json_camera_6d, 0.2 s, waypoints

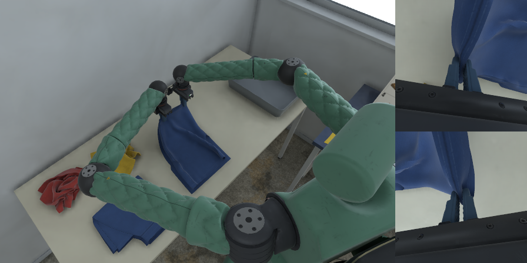R -76 -154 1457, 0 59 81, -71 -57 42, 8. L -179 -69 1399, 1 59 81, 71 57 -42, 9. Base. Camera 1219, -1 -59 -81
{"right": {"position": [-0.076, -0.154, 1.457], "rotation": [-0.705, 0.573, -0.418, -0.709, -0.569, 0.416], "gripper": 0.008}, "left": {"position": [-0.179, -0.069, 1.399], "rotation": [0.709, -0.575, 0.409, 0.705, 0.571, -0.420], "gripper": 0.009}, "base": [0.000, 0.000, 0.000]}

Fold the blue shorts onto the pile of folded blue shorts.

{"right": {"position": [-0.072, -0.155, 1.451], "rotation": [-0.708, 0.572, -0.413, -0.706, -0.573, 0.417], "gripper": 0.006}, "left": {"position": [-0.176, -0.070, 1.391], "rotation": [0.710, -0.574, 0.409, 0.705, 0.571, -0.421], "gripper": 0.005}, "base": [0.000, 0.001, 0.000]}
